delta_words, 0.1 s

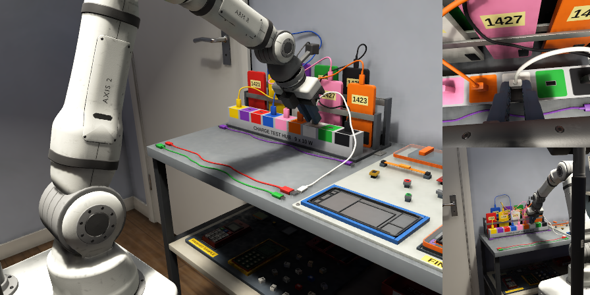R 205 289 992, 44 82 36, 63 0 -78, 15. Base. Camera 1152, -2 34 94, 100 7 0

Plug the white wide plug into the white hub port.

R left 1 up 1 near 1 open 12 B500500500
